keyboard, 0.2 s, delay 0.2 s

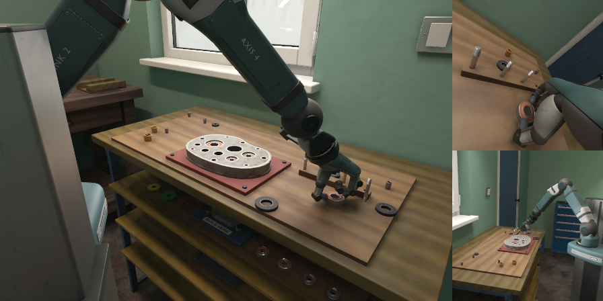R 249 372 554, 0 100 0, 98 0 21, 22, tips 17 21 107, 17 72 107, 6 44 68. Base. Camera 385, 0 41 91, 100 -1 0

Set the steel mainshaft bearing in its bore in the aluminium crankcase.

> a6 r13 w6 x15 middle 0 0 -1
